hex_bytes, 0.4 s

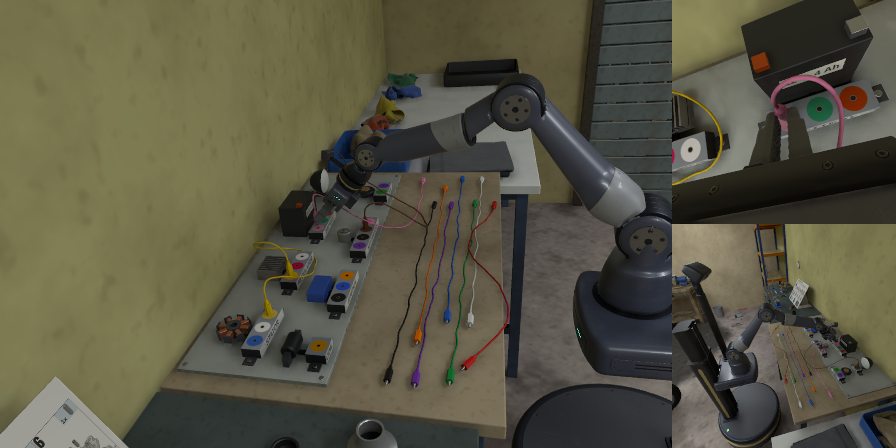R -106 619 1232, -63 75 19, 29 0 96, 11. Base. Camera 684, -5 46 88, 99 11 0

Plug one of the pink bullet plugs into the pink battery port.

7BE803859800800800FF6800800800
